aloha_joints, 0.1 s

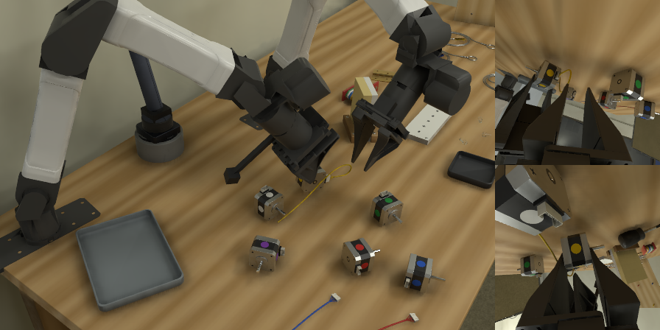R joints 53 22 101 19 74 -12, 310 103 56, 13 65 -75, -95 29 9, 35. L joints 5 17 100 66 47 -79, 374 190 71, -10 -67 -73, 98 6 -18, 26. Camera 792 -503 651, -58 55 -60, 69 72 0
[0.084, 0.299, 1.748, 1.149, 0.825, -1.382, 0.34, 0.933, 0.379, 1.755, 0.336, 1.288, -0.207, 0.47]

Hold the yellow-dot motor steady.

[0.084, 0.336, 1.699, 1.148, 0.865, -1.161, 0.34, 0.988, 0.429, 1.616, 0.449, 1.448, 0.015, 0.34]
